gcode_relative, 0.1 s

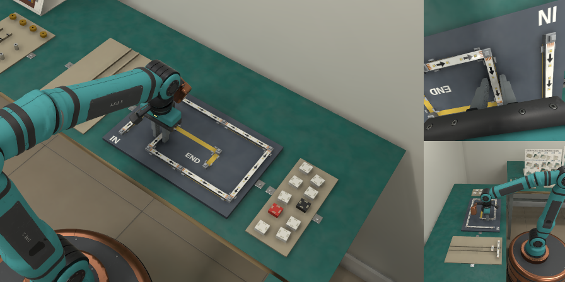R 467 -131 20, 0 0 -100, 24 97 0, 23. Camera -392 -541 1179, 60 18 -78, 36 -93 7

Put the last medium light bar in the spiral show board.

G91 G1 X0.2 Y1.5 Z8.0 A0.1 B0.1 C0.7 S22.8
